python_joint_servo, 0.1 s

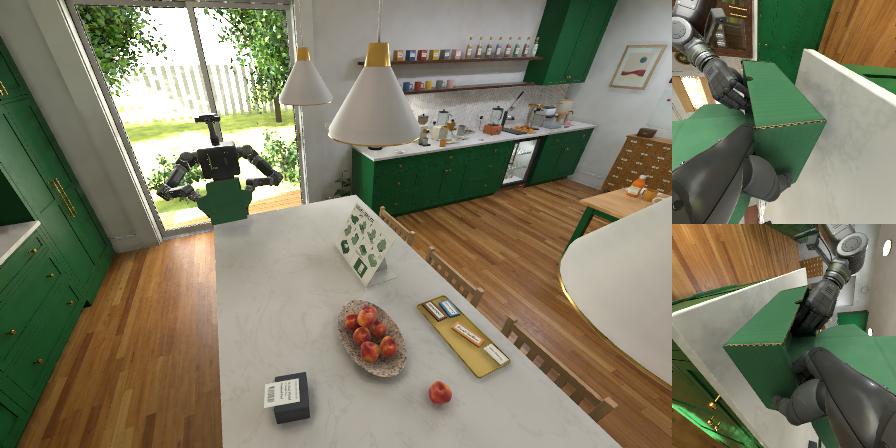R joints 55 34 -47 90 72 -57 -70, 588 -107 120, 65 5 -76, -8 100 0, 5, tips 16 35 124, 22 54 126, 4 55 126, -12 55 121, -27 52 109. L joints 45 36 -46 101 51 -52 -53, 570 109 97, 72 7 -69, -9 100 0, 4, tips 11 -36 123, 20 -56 123, 2 -55 126, -12 -56 122, -27 -57 109. Torso joints 380. Base. Camera 2401 110 1042, -80 29 -53, 35 93 -1
right.servo_j([0.953, 0.591, -0.828, 1.575, 1.262, -0.995, -1.223])
right.gripper.move(0.005)
right.move_thumb(0.016, 0.035, 0.124)
right.move_index(0.022, 0.054, 0.126)
right.move_middle(0.004, 0.055, 0.126)
right.move_ring(-0.012, 0.055, 0.121)
right.move_little(-0.027, 0.052, 0.109)
left.servo_j([0.793, 0.620, -0.807, 1.769, 0.886, -0.902, -0.931])
left.gripper.move(0.004)
left.move_thumb(0.011, -0.036, 0.123)
left.move_index(0.020, -0.056, 0.123)
left.move_middle(0.002, -0.055, 0.126)
left.move_ring(-0.012, -0.056, 0.122)
left.move_little(-0.027, -0.057, 0.109)
torso.move(0.380)
base.move(0.000, 0.000, 0.000)

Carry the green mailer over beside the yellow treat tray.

right.servo_j([0.952, 0.590, -0.827, 1.576, 1.260, -0.993, -1.217])
right.gripper.move(0.000)
right.move_thumb(0.018, 0.054, 0.117)
right.move_index(0.021, 0.046, 0.122)
right.move_middle(0.004, 0.050, 0.125)
right.move_ring(-0.012, 0.050, 0.118)
right.move_little(-0.026, 0.051, 0.109)
left.servo_j([0.790, 0.621, -0.805, 1.771, 0.884, -0.900, -0.927])
left.gripper.move(0.001)
left.move_thumb(0.015, -0.055, 0.116)
left.move_index(0.021, -0.052, 0.123)
left.move_middle(0.005, -0.043, 0.119)
left.move_ring(-0.012, -0.055, 0.121)
base.move(0.000, 0.039, -0.001)
